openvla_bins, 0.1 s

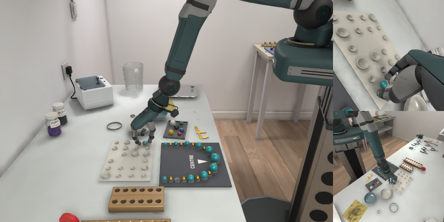R -83 114 1006, 6 84 54, -96 19 -19, 13, tips 15 27 125, 15 67 125, 7 43 74. Camera 570, -1 -90 -44

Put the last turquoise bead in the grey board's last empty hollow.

128 128 128 128 128 128 30 128 130 128 128 126 128 128 128 128
